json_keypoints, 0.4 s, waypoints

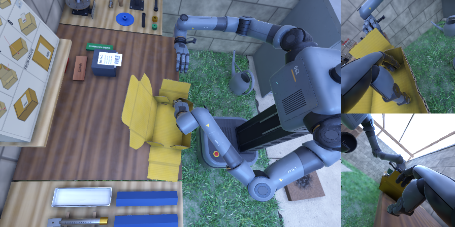R 532 -233 833, 2 74 -68, 0 68 74, 62, tips 17 8 124, 27 86 125, 6 86 125, -16 86 121. L 542 13 783, -1 -4 -100, 2 100 -4, 77, tips 17 0 124, 28 -94 125, 6 -94 124, -17 -95 121. Base. Camera 739 360 1636, -16 -38 -91, -99 2 16
{"right": {"points": [529.1, -321.7, 914.5, 531.4, -260.9, 803.3, 531.8, -205.6, 863.6], "thumb": [16.9, 7.7, 123.7], "index": [27.1, 85.9, 124.7], "middle": [5.6, 86.1, 124.5], "ring": [-16.1, 86.2, 121.4]}, "left": {"points": [543.1, 17.9, 903.0, 543.2, 62.1, 781.3, 541.3, -35.3, 784.9], "thumb": [16.7, -0.1, 123.7], "index": [27.9, -93.7, 125.0], "middle": [5.6, -94.5, 124.4], "ring": [-16.9, -95.0, 121.2]}, "base": [0.0, 0.0, 0.000]}

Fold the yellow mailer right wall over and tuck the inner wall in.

{"right": {"points": [529.1, -321.6, 914.4, 531.5, -260.9, 803.2, 531.9, -205.6, 863.3], "thumb": [16.5, 7.6, 123.6], "index": [27.0, 85.9, 124.8], "middle": [5.6, 86.4, 124.6], "ring": [-16.4, 86.9, 121.3]}, "left": {"points": [524.3, 0.9, 902.5, 523.6, 46.4, 780.7, 523.5, -53.5, 784.4], "thumb": [17.2, 1.6, 123.6], "index": [27.8, -94.9, 125.0], "middle": [5.6, -94.7, 124.4], "ring": [-17.2, -95.3, 121.2]}, "base": [0.0, 0.0, 0.001]}
